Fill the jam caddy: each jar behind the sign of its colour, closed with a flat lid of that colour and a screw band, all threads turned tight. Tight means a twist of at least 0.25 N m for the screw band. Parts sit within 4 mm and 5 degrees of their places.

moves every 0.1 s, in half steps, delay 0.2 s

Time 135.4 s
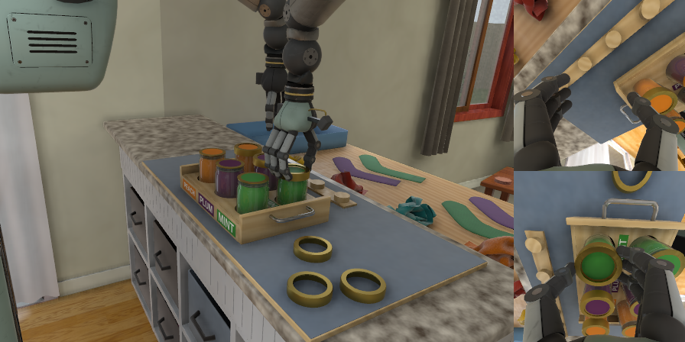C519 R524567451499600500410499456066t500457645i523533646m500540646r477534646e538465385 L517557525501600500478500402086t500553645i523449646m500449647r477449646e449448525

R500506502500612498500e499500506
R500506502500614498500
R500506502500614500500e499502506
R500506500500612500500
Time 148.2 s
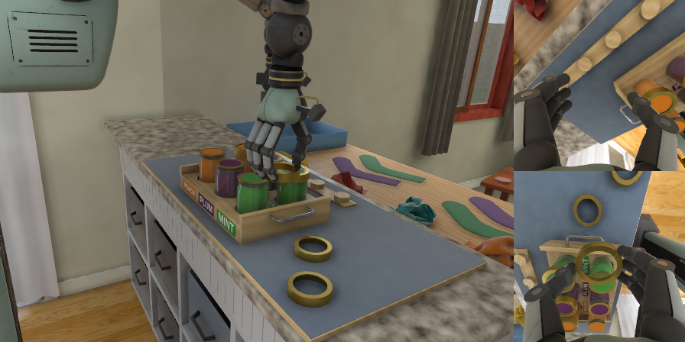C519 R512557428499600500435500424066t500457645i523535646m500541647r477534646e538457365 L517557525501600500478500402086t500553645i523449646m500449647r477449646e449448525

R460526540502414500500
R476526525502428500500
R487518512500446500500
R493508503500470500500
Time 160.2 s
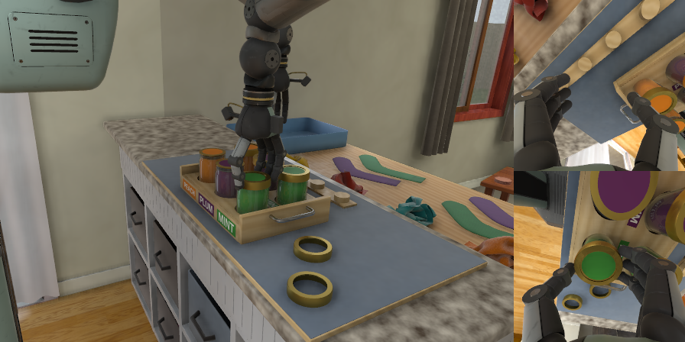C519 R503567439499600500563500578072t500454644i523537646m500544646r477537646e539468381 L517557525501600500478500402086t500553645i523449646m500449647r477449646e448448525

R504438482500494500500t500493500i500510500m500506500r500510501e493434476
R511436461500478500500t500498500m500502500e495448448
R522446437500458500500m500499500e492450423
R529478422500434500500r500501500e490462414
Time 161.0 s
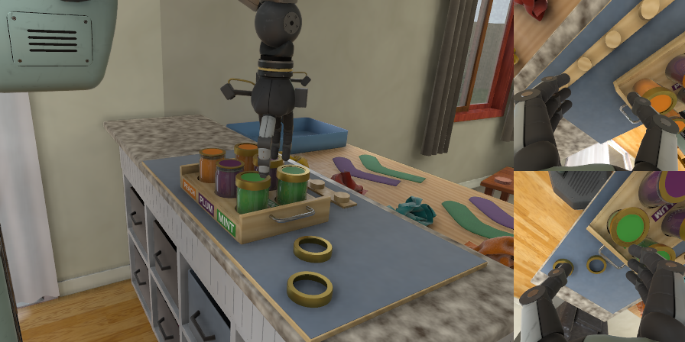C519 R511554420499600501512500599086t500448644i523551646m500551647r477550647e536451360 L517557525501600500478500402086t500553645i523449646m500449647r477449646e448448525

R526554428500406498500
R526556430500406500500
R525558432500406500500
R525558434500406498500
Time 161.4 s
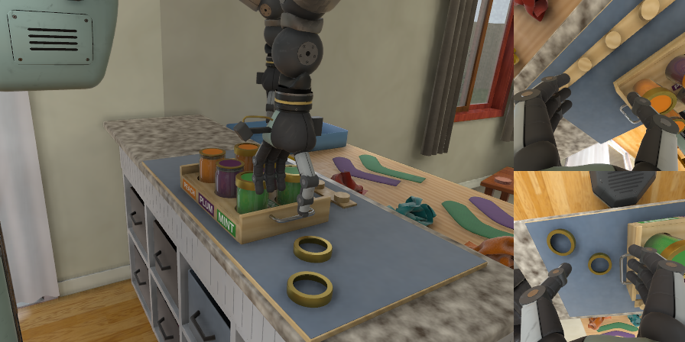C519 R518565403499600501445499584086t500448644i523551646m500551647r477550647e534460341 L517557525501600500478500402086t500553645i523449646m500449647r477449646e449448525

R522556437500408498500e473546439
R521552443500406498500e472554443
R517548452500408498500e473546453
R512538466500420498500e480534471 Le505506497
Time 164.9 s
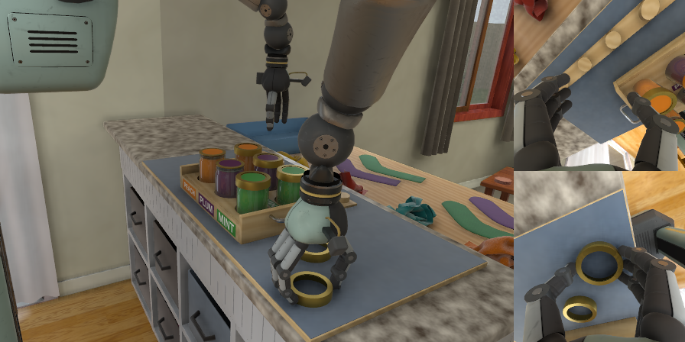C519 R527591382500600500403500476067t500457645i523535646m500542647r477535646e524480319 L517557525501600500478500402086t500553645i523449646m500449647r477449646e448448525

R495472505500496500500r500490499
R489454520500478500500
R482440535500456500500
R472434553500432500500
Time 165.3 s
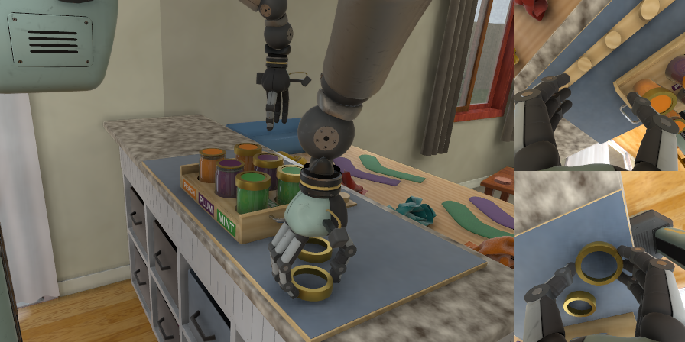C519 R527586383500600500405500469067t500457645i523534646m500541646r477534647e524478319 L517557525501600500478500402086t500553645i523449646m500449647r477449646e448448525

R465432568500414500500e538466562
R463432574500406500500e542458581
R463434574498404500500
R461436573500406500500
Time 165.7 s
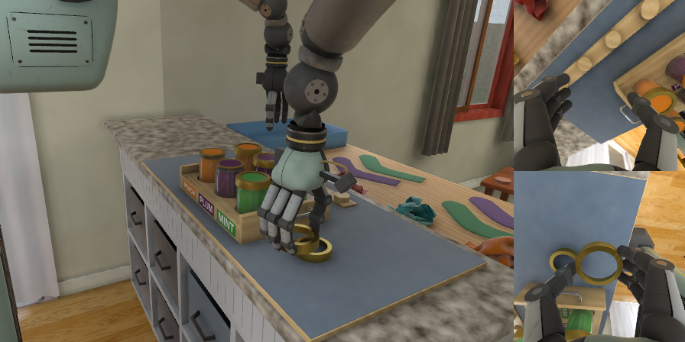C519 R520571397500600501439500421067t500457645i523534646m500541647r477534647e531471330 L517557525501600500478500402086t500553645i523449646m500449647r477449646e449448525

R461438575500406500500e524440593
R460452581500406500500e521436607
R456470587500406500500e515456616
R455482594500406500500e510474621
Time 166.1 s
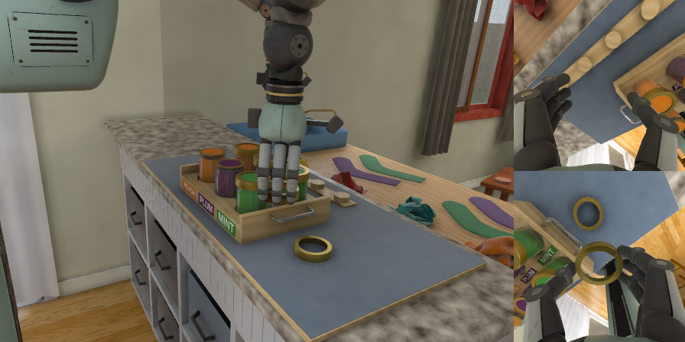C519 R512559414500600500506500400067t500457645i523534646m500541647r477534647e537460351 L517557525500600500478500402086t500553645i523449646m500449647r477449646e449448525

R455488594500406500500e503482617
R455488594502404500500e491484615
R453490592502406500500e485484607
R453494594500406500500e478490610
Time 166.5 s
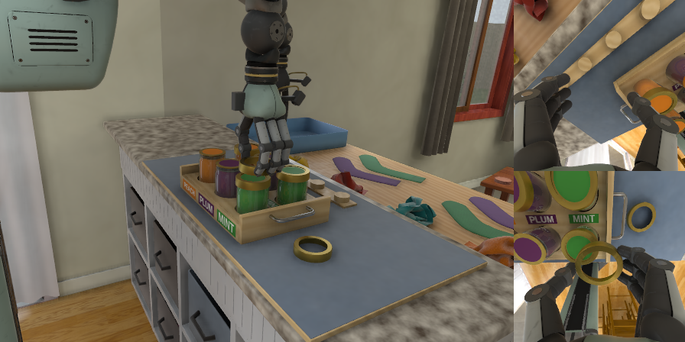C519 R503556435500600500570500429067t500457645i523534646m500541647r477534647e537454377 L517557525501600500478500402086t500553645i523449646m500449647r477449646e449448525

R455502591500406500500e471494604
R460518577500406500500e472502588
R471530559502408500500e474510570
R482530537502422500500
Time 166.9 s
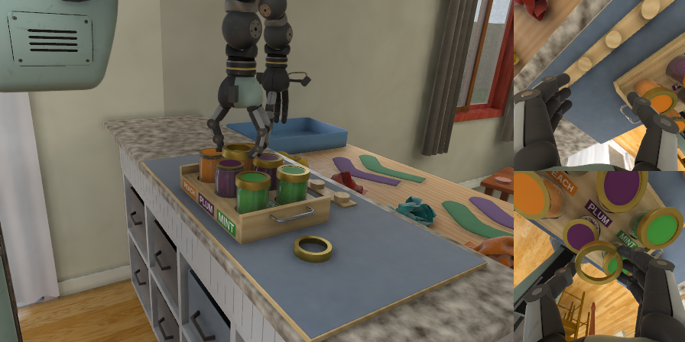C519 R494556452500600500599500484066t500457645i523535647m500541647r477533647e533452396 L517557525501600500478500402086t500553645i523449646m500449647r477449646e448448525

R490522516502442500500
R495512503500468500500
hold
hold
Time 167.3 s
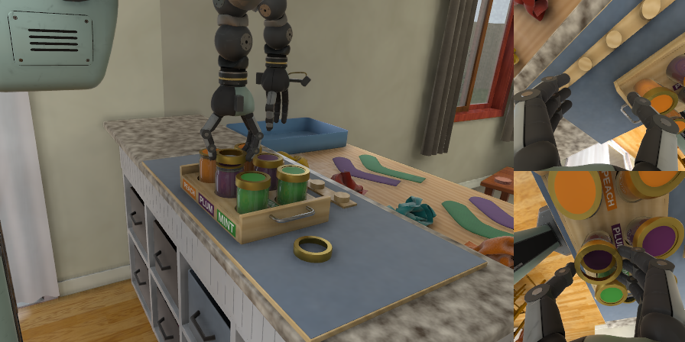C519 R490563460500600500593500536066t500457645i523535647m500541647r477532647e528454408 L517557525501600500478500402086t500553645i523449646m500449647r477449646e448448525

hold
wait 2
R501498496
hold
hold
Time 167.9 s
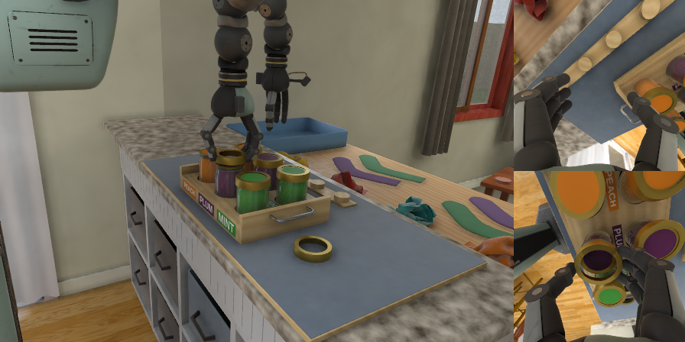C519 R490563460500600500593500536066t500457645i523535647m500541647r477532647e528454408 L517557525501600500478500402086t500553645i523449646m500449647r477449646e448448525

R498500498
hold
hold
hold
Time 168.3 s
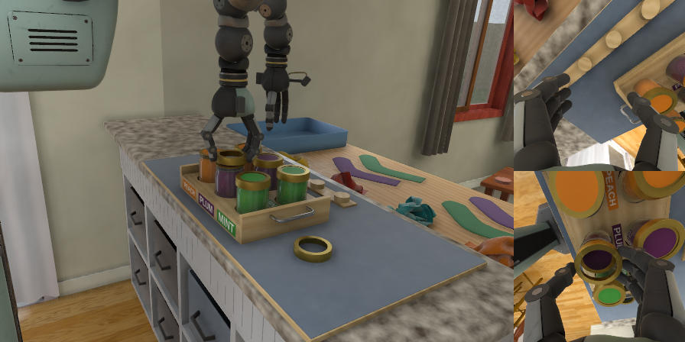C519 R491563459500600500593500536066t500457645i523535647m500541647r477532647e528454407 L517557525501600500478500402086t500553645i523449646m500449647r477449646e448448525

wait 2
R496500499
R494504501502500502500
R494508501
R498510500
R498510498
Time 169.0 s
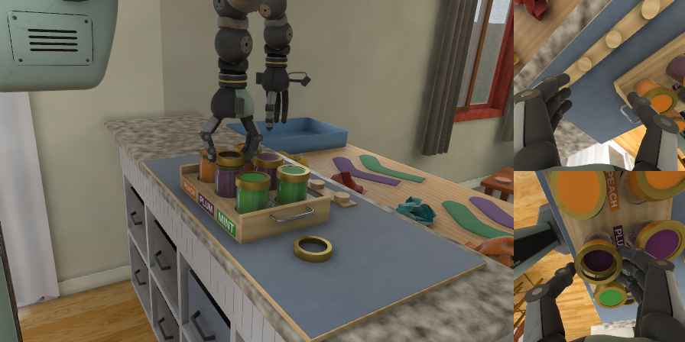C519 R490564460499600501593501536066t500457645i523535647m500541647r477532647e529455407 L517557525501600500478500402086t500553645i523449646m500449647r477449646e448448525

R498510498
R498510498
R498510498
R498508498500510498500
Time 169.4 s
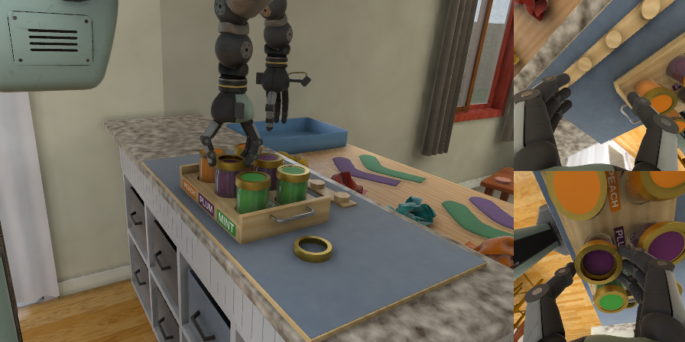C519 R490566460499600501593501536066t500457645i523535647m500541647r477532647e529457408 L517557525501600500478500402086t500553645i523449646m500449647r477449646e448448525

R497506497500550500500i500489498r500494499
R497506497500590502500
R497506497500608502500
R497506497500614500500
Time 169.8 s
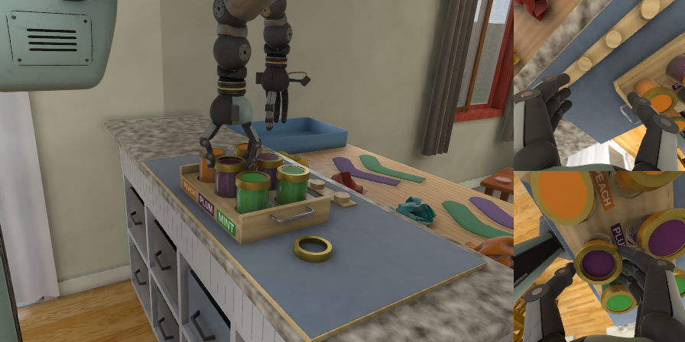C519 R490567460500600501600500502066t500457645i523535646m500540646r477532646e529460408 L517557525501600500478500402086t500553645i523449646m500449647r477449646e449448525

R497506497500614500500e504526499
R497506497502614502500
R496506499502614502500
R498506500502612502500e497504503
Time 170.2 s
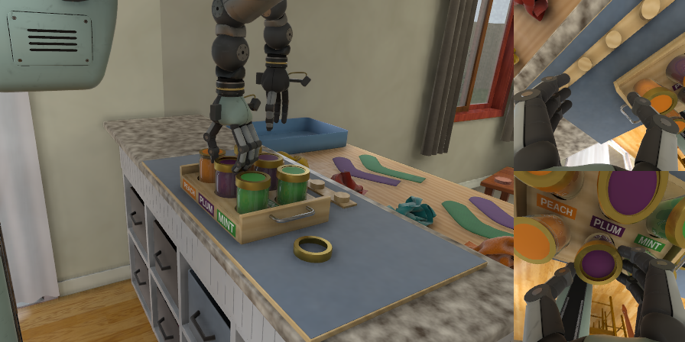C519 R489567460501600501568500427066t500457645i523535646m500540646r477532646e531465407 L517557525501600500478500402086t500553645i523449646m500449647r477449646e449448525

R498506500500612500500
R498506500500612500500e502512500
R496506499502614500500e502500498
R498506498502614500500e500500500
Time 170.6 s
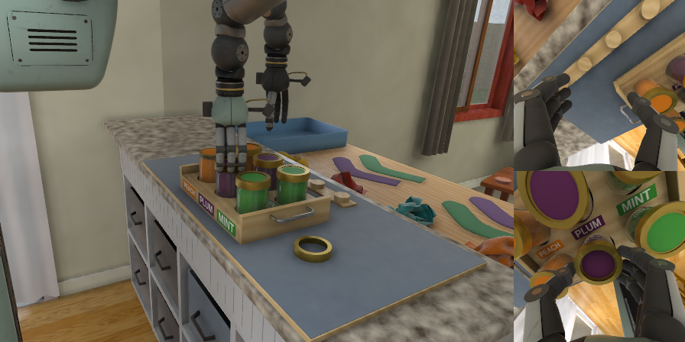C519 R489567460501600500493500400066t500457645i523535646m500540646r477532646e530466408 L517557525501600500478500402086t500553645i523449646m500449647r477449646e449448525

R498506498502612500500
R498506498502614500500e498502502
R498506498500614498500
R498504500500612498500e502512500
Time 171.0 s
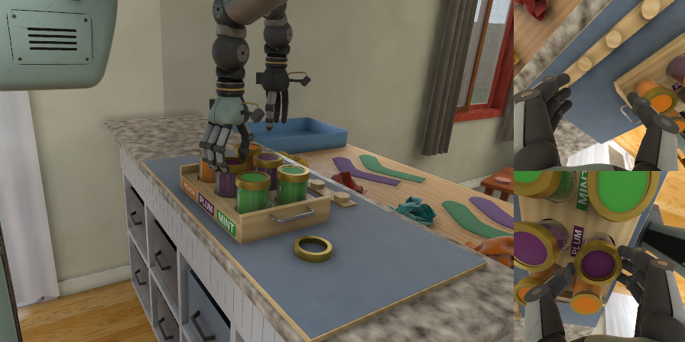C519 R489567460500600500428500431066t500457645i523534646m500540646r477532646e530466408 L517557525501600500478500402086t500553645i523449646m500449647r477449646e449448525

R498506500502612500500e500498500
R500506498502614500500
R498506498500614498500e502514498
R500504498500612498500e497498503
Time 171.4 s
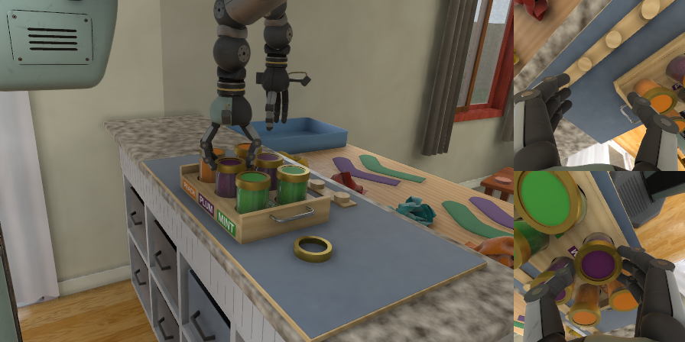C519 R489568461499600500402499518066t500457645i523534646m500540646r477532646e530465408 L517557525501600500478500402086t500553645i523449646m500449647r477449646e449448525

R498504498500612500500e498498502
R498506498500612500500
R498504498498614500500e500506502
R500504498498614500500e497498505
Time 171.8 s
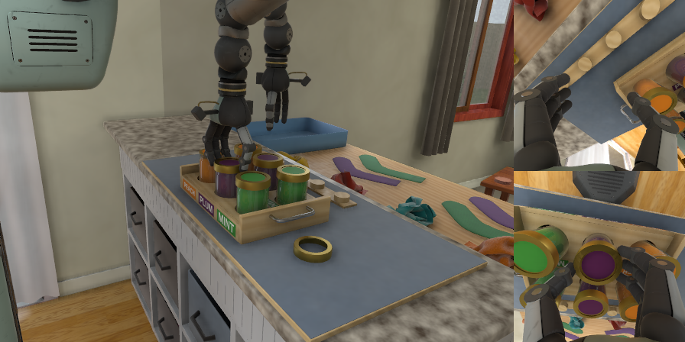C519 R490568461499600500446499584066t500456645i523534646m500540646r477531646e531466407 L517557525501600500478500402086t500553645i523449646m500449647r477449646e448448525

R500506498500612498500
R498506498500602498500
R498504498500562500500
hold
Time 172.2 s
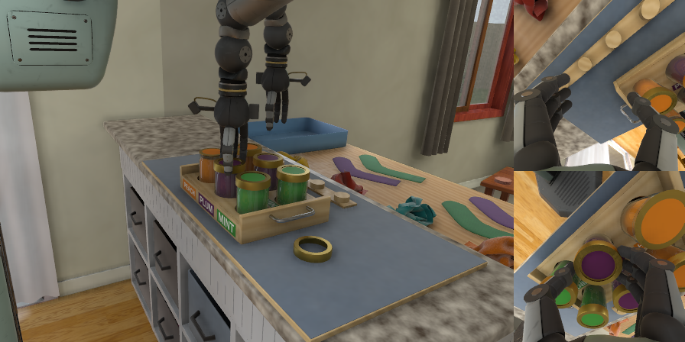C519 R490568460499600501524499597066t500456645i523534646m500540646r477531646e531468406 L517557525501600500478500402086t500553645i523449646m500449647r477449646e449448525

hold
Rt500520497i500491499m500487499r500495499
R498502500t500510499i500495500m500494500r500498500
R498500500t500499500i500500501m500500501r500500501e494494507
Ri500501500m500501500r500501500
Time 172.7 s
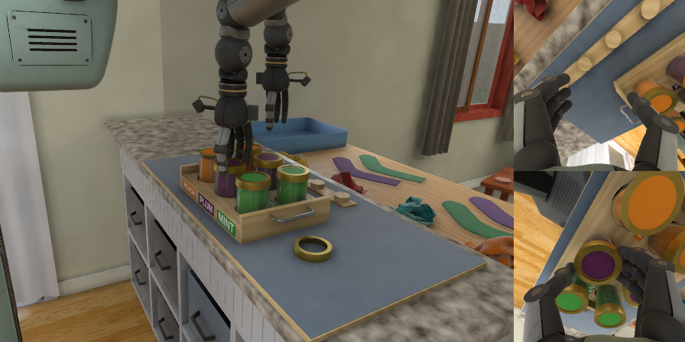C519 R490568460499600501533499594067t500456645i523534646m500540646r477532646e532469406 L517557525501600500478500402086t500553645i523449646m500449647r477449646e449448525

R498498500
R498490500t500501500i500501499m500501499r500501499
R498484500500494500500t500499500i500502500m500502500r500502500e495472503
R498486498500464500500t500496500i500506500m500505500r500507500e488458510
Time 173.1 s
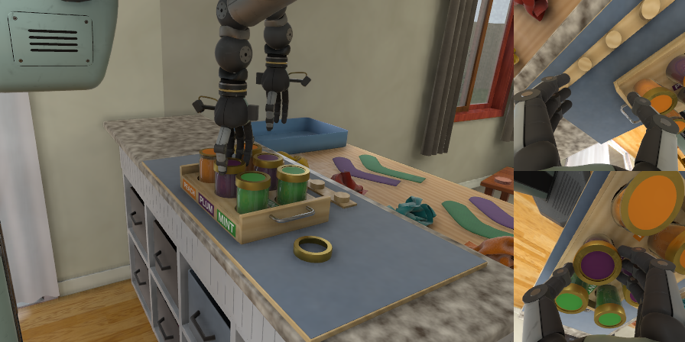C519 R490567460499600501533500594070t500454645i523536646m500541646r477533646e531467406 L517557525501600500478500402086t500553645i523449646m500449647r477449646e448448525

R498492498500430500500t500492500i500511500m500507500r500512500e490466508
R498498498500414500500t500493500m500504500r500513500e492478507
R500500498500412500500t500497500m500502500
R500500500500410500500t500501500i500503500r500504500
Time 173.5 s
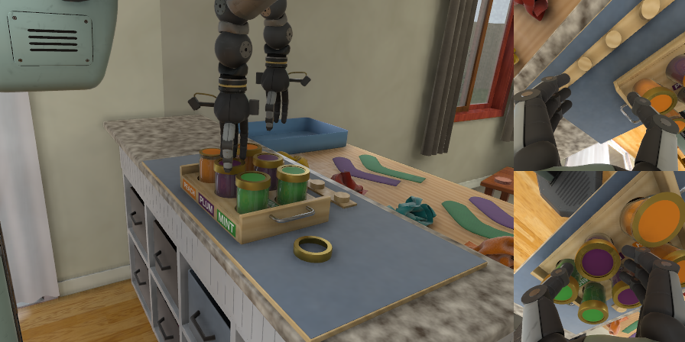C519 R490566460499600500490500600082t500448645i523545646m500547646r477543646e529459408 L517557525501600500478500402086t500553645i523449646m500449647r477449646e448448525

R498498498500412500500t500503500
R498498498500412500500t500504500
R498498498500416500500
R498500498500448500500
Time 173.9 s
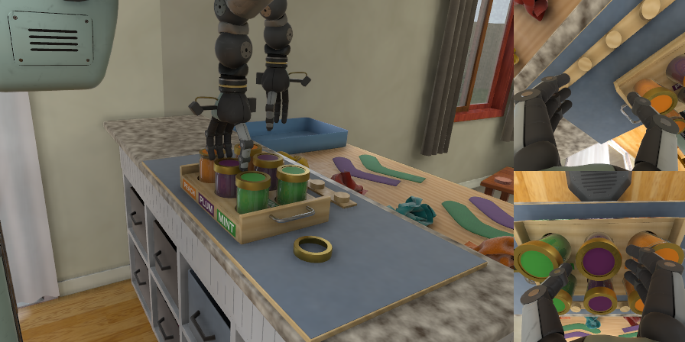C519 R490566460499600500430500572081t500449645i523547646m500547646r477547646e528456409 L517557525501600500478500402086t500553645i523449646m500449647r477449646e449448525

hold
hold
R498498498500500500500
hold
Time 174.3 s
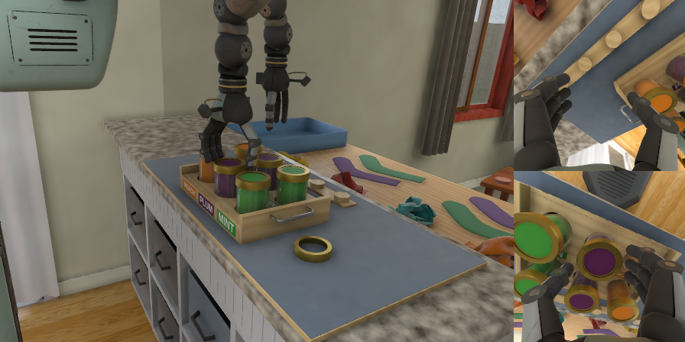C519 R490566460499600500416500554079t500451645i523547646m500547646r477547646e528456409 L517557525501600500478500402086t500553645i523449646m500449647r477449646e448448525

Rt500501500i500498500m500498500r500498500
R498504500t500505500i500494500m500494500r500495500
R498510500t500508500i500491500m500491500r500491500
R498510498t500511500i500489500m500489500r500489500
Rt500509500i500489500m500501500r500488500
Rt500504500i500499500m500497500r500499500
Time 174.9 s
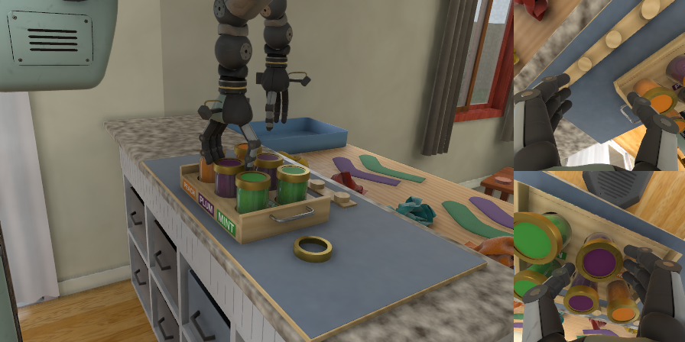C519 R490567461499600500416500554070t500455645i523541646m500542646r477541646e528457410 L517557525501600500478500402086t500553645i523449646m500449647r477449646e448448525

Rt500516498i500494499m500490499r500496499
Rt500527494i500488498m500482498r500491498
R498502498500502500500t500530493i500485498m500481498r500488498
R498510498500512500500t500532492i500482497m500478497r500486498
R498520500500528500500i500481497m500477497
